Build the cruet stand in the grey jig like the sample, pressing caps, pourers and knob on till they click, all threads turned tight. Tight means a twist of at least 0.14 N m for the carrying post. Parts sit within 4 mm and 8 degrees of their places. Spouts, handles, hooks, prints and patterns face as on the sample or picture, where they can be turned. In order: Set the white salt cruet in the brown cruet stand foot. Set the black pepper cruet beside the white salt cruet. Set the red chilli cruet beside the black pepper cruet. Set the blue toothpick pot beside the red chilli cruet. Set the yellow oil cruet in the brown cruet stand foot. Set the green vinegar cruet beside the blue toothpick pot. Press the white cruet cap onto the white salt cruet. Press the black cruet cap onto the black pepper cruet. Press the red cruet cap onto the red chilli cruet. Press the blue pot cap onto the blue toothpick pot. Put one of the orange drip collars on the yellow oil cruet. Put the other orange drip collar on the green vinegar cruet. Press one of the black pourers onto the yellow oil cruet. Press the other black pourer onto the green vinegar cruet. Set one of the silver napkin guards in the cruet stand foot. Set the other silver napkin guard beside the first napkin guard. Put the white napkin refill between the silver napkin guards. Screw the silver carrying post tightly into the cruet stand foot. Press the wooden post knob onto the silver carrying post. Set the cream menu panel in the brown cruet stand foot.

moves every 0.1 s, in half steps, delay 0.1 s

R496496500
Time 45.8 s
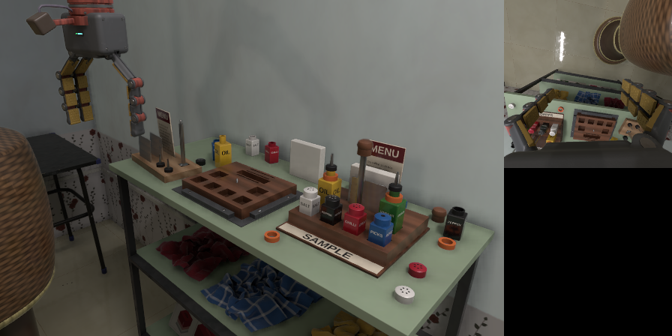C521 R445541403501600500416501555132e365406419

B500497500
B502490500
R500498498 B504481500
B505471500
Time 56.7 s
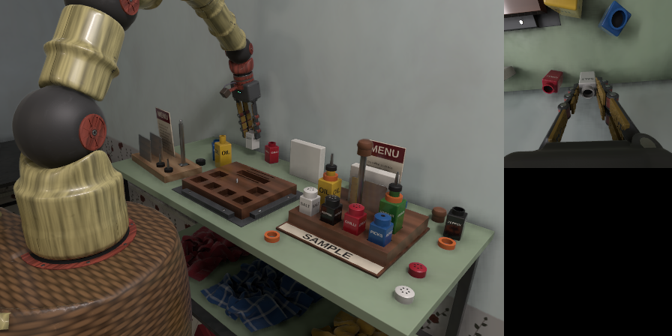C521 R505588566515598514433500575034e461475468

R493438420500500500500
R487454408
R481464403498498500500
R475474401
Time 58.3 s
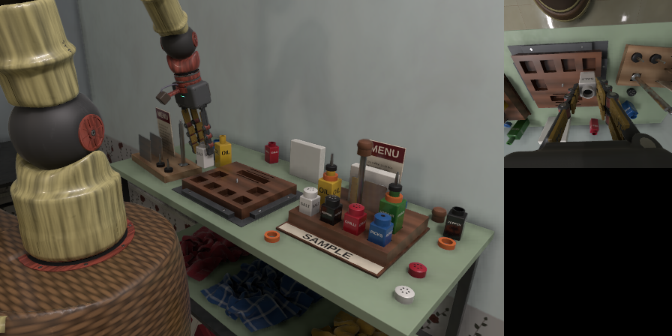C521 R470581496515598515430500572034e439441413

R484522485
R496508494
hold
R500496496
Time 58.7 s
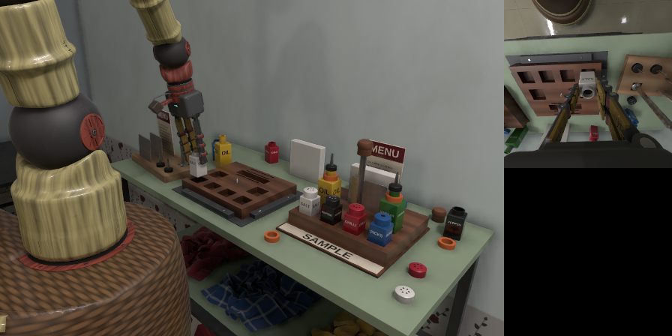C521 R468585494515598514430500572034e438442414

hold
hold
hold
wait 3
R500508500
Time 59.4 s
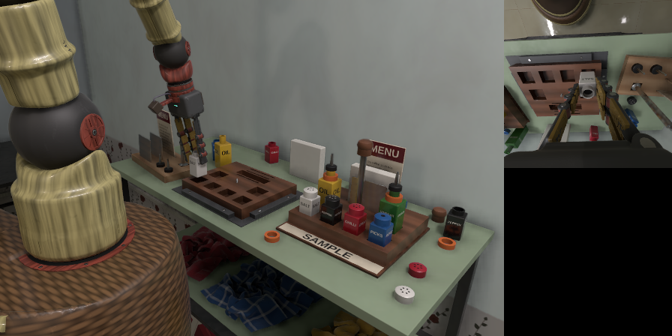C521 R468585494515598514431500572034e438442414

R500520502502498500500
R500528502
R500528500
R500522498
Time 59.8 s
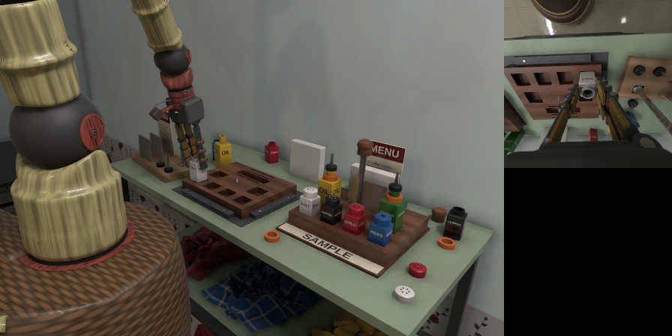C521 R468590495515598515430500571034e439444417

R500516496
hold
R500500496
hold
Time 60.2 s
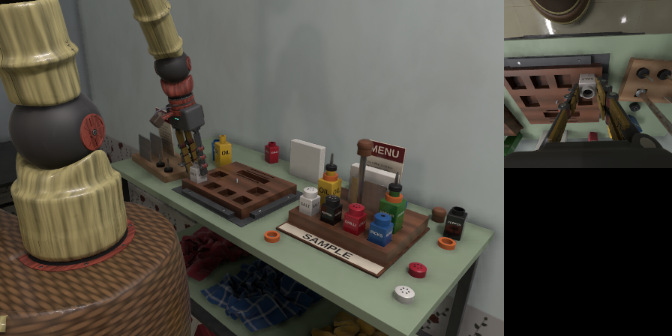C521 R468593495515598515430499571034e440445420

hold
R502498498500500500512
hold
hold
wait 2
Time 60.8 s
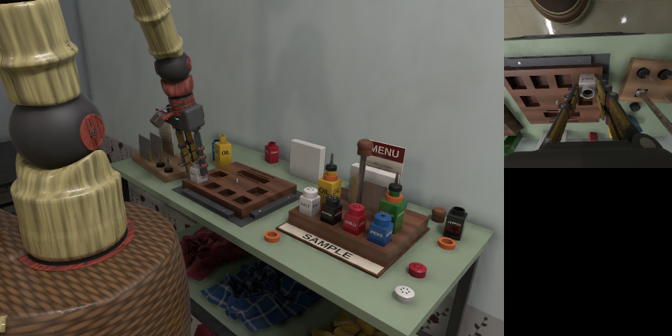C521 R468593495515598515430500571036e440445420

hold
hold
hold
hold
hold
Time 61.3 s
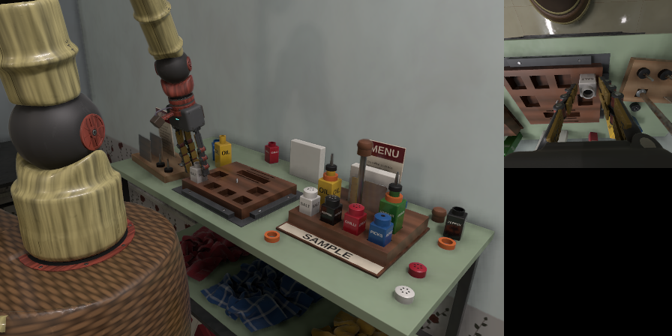C521 R468594495515598515430500571046e440445420

R500474498
R502452496
R510432492500500502500
R522426487498498502500
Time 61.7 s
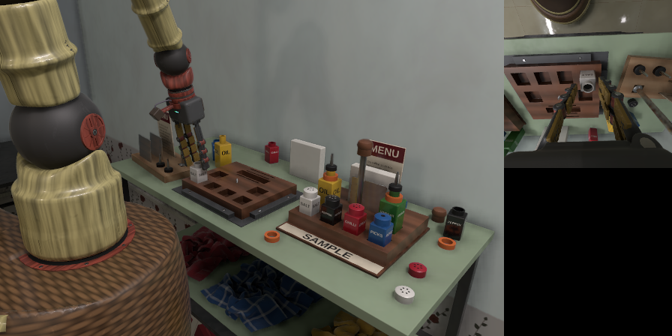C521 R468587495515598515430499571046e439443417

R547422482496498502500
R565424476496498502506
R579432471
R585440465498498502500
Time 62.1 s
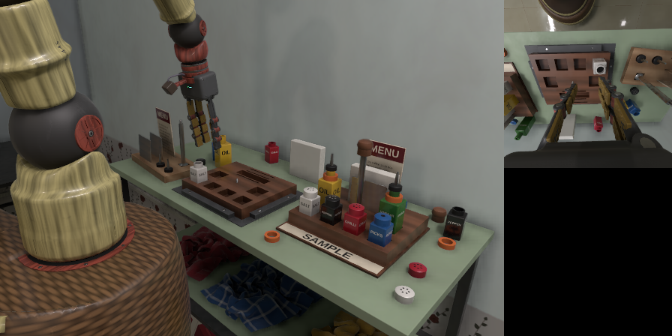C521 R479571491513598514429499570046e439438407

R589448463496498502500
R591452463496498502500
R593458463496498500500
R595462461496498500500
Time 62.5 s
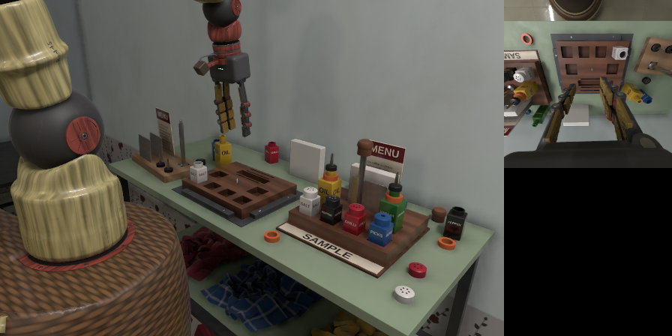C521 R500560482510599512427499569052e441436402

R597466459496498500500
R599470459496498500500
R599472459496498502500
R599476459
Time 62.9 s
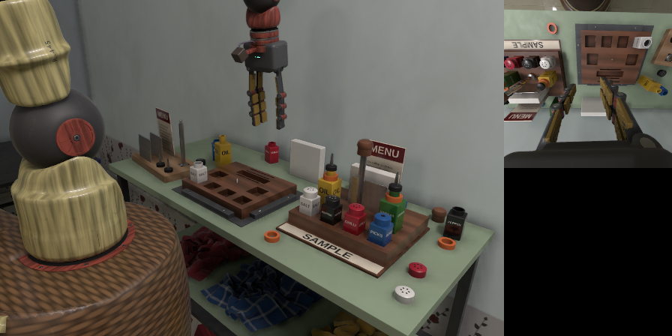C521 R518554475509599510426499567052e446435403

R601480459496498500500
R599482459496498500500
R599484459496498500500
R599490459
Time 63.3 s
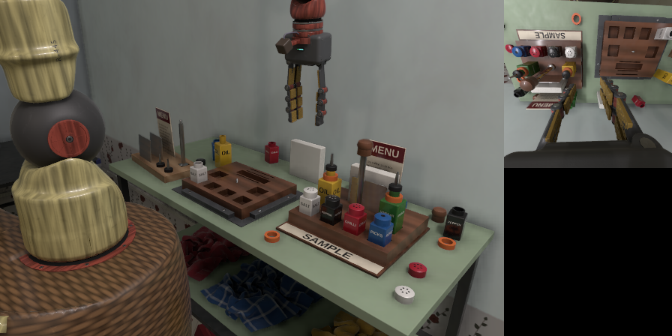C521 R540550467507599509425499566052e456437406

R601492459498498500500
R599494459496498500500
R599498459496498500500
R597502461496498500500
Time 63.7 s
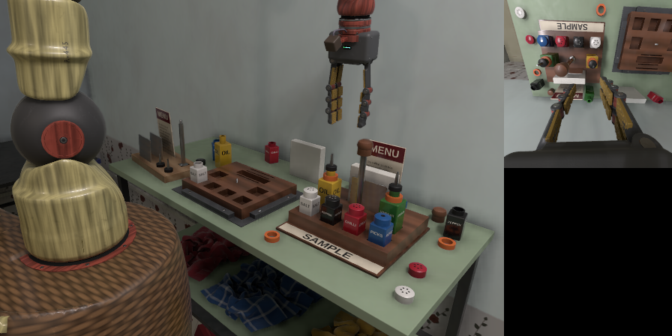C521 R561549458505600507424500565052e469441408

R597508461
R595512461498498500500
R593518461498498500500
R593522461496498500500
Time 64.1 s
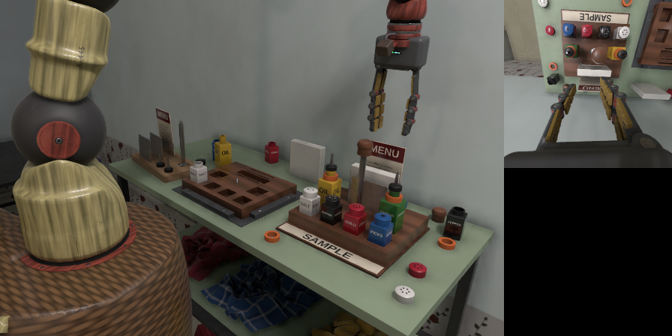C521 R583551450503600505423499564052e486448410

R591530463496498500500
R587540465498498500500
R581552469498498500500
R573562470498498500500
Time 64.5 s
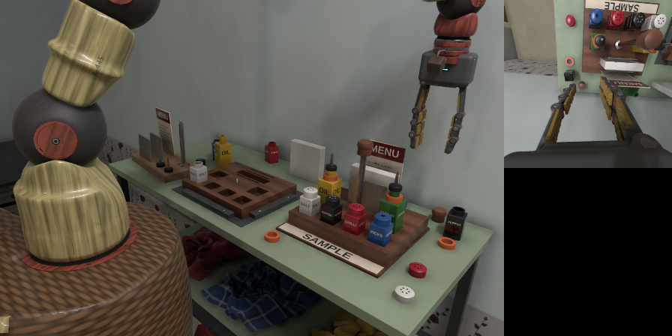C521 R603559442501600503422499562052e503460410

R561574474498498500500
R549582480498498500500
R530580487498498500500
R514572492498498498500
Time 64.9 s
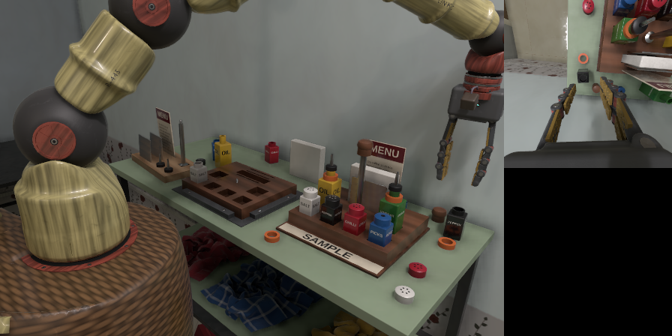C521 R616576437499600502421498561052e517475410

R502550496498498498500
R498528498
R498510500
hold
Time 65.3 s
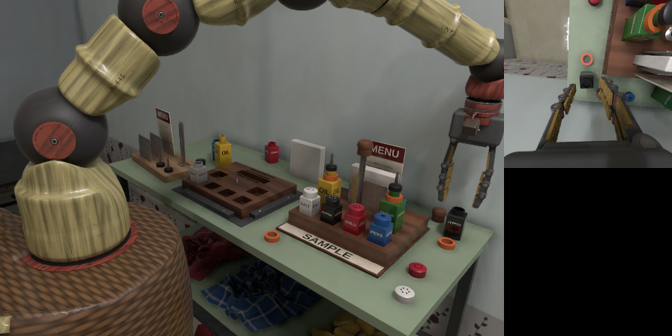C521 R618586436500600501420499560052e522481411

hold
R498498500
hold
R496496500
hold
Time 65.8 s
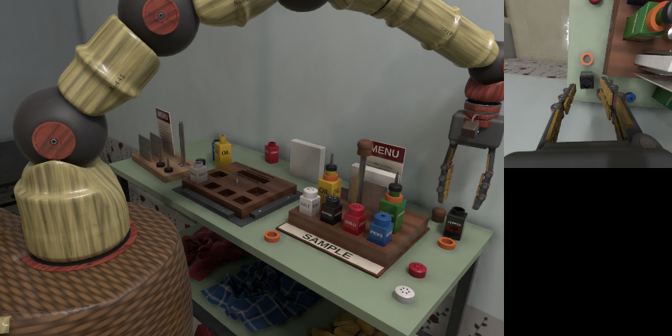C521 R618587436500600501420499560052e522482411

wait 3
R496496500
R494496500
hold
hold
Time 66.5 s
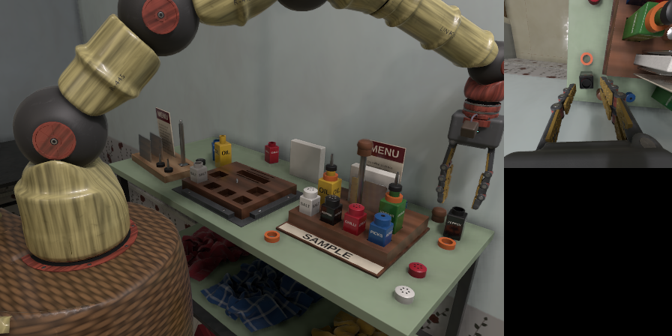C521 R618587436500600501420499560052e521482411

R496494500
hold
R498504498
R500518494500502500500
R500532494
R498538496
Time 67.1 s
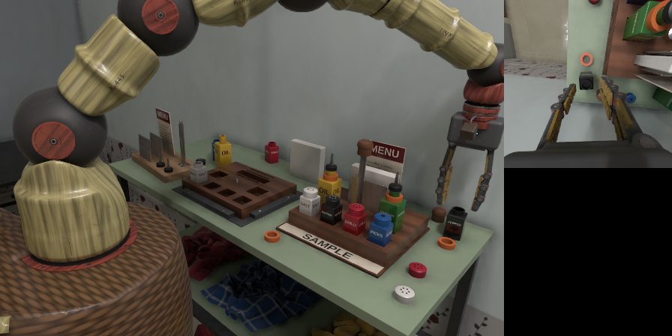C521 R618590436500600501421499561052e523484411

R498534498500500498479
R496522498
R496510500
hold
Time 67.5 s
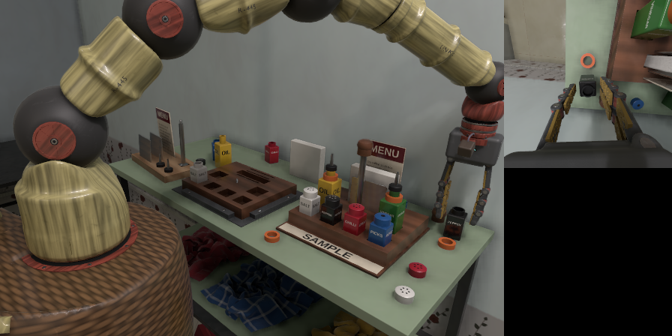C521 R618597436500600501421500561052e524486411

hold
hold
hold
hold
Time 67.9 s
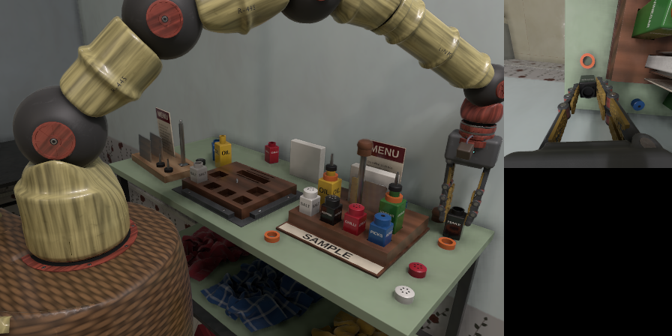C521 R618597436500600501421500561035e524486411

R496474500500496500496
R496450500500492500500
R494422502500486500500
R488406506500482500500
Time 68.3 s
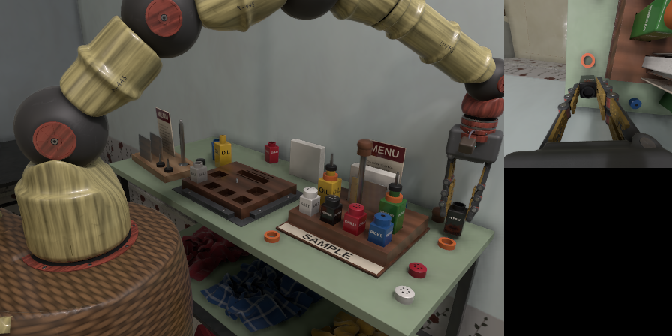C521 R618593436500600501419500559034e523484411

R482394511500478500500
R473390517500476500500
R463392523500476500500
R453398528500478502500
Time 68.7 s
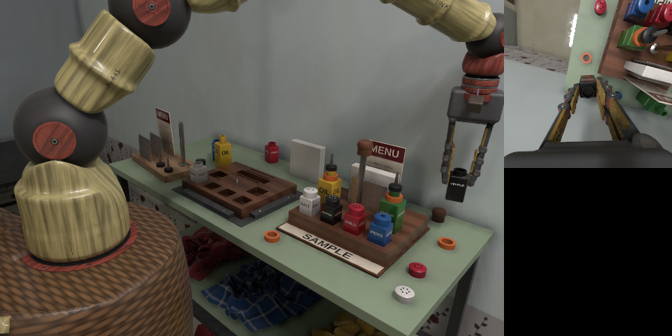C521 R615572438501600501411500545034e516473411

R443406536500478502500
R433416542500476502500
R420430545500476500500
R412442547500476500500
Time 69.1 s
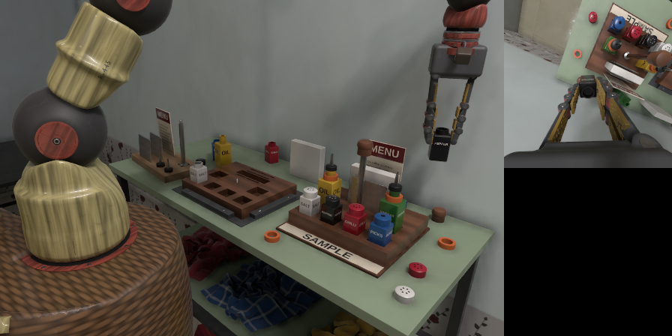C521 R603553446500600501404500529034e505461412

R406454549500476502500
R402466549500476502500
R398480547500478502500
R396488544502478502500
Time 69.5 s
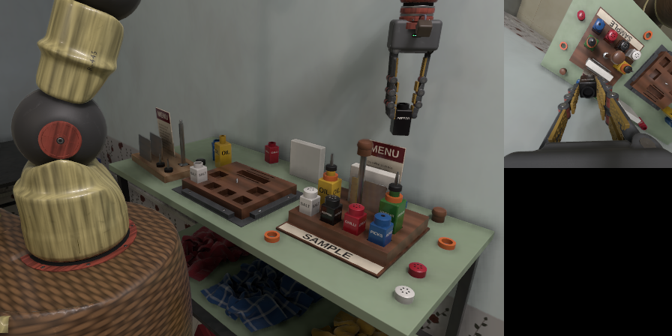C521 R581543457501600500400501509034e486448414

R394496542502476502500
R392502542500476502500
R393510540500476502500
R395516538500476502500
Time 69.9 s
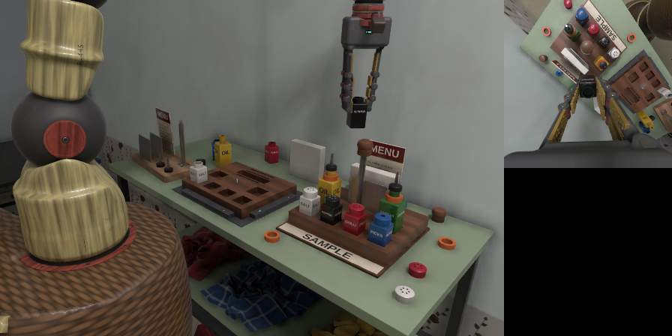C521 R562543466501600500400501494034e475443414

R393522534500478502500
R393524532502478502500
R395528528502476502500
R397532526500476502500
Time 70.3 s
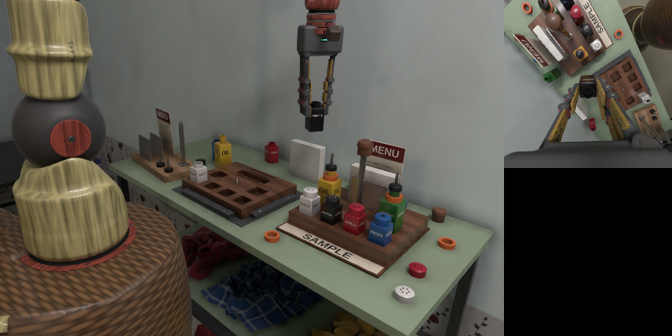C521 R539548474500600500403500477034e463439413

R397536524500476502500
R397540522502476500500
R399544519502476500500
R401544517500478502500
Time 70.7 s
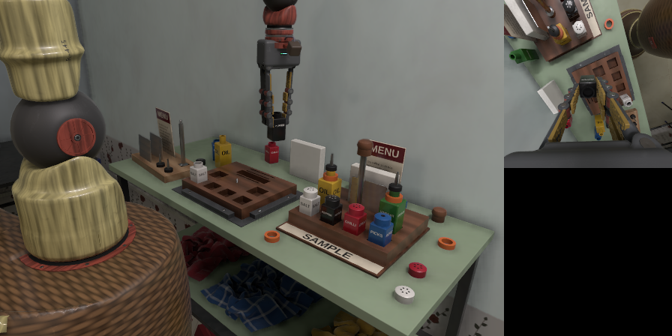C521 R517556480501600500408501460034e453437412

R403548515500478502500
R406554513502476502500
R408560509502476502500
R414562507502478502500e487518518
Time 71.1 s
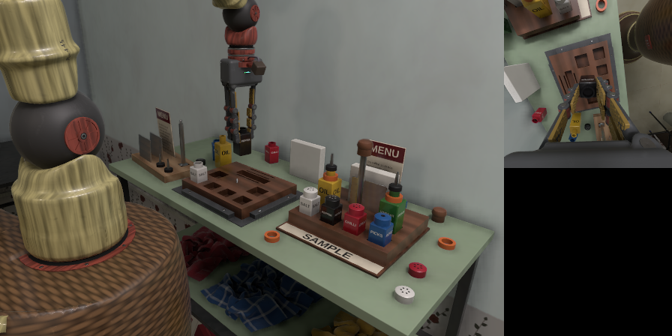C521 R494569484501600500418501443034e447438413

R428560504500480502500
R446556500500482502500
R468540499502488502500
R486528498502494502500
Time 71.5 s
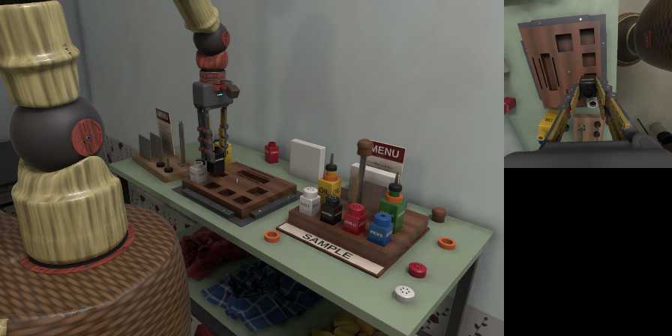C521 R480581485500600500426500432034e445441416

R496512496
R500502498500498500500
hold
R500496498
